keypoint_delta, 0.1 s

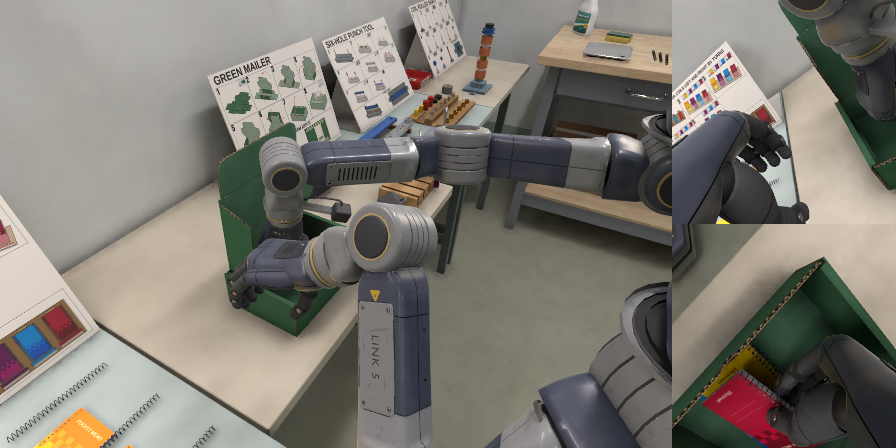R -61 546 640, 24 73 64, -40 68 -62, 3, tips 15 35 125, 22 53 126, 4 53 125, -12 55 122, -28 50 109. L -80 438 428, -22 97 11, 87 24 -43, 47, tips 15 -16 124, 21 -77 125, 4 -77 125, -12 -78 121, -27 -80 110. Base. Camera 1402, 0 59 81, 100 0 0

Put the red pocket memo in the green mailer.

R503496504490520484484520474t500498500i500504500m500504500r500503500l500503500 L500500500504501498496499502t500500500i500500500m500500500r500500500l500500500 B500500500
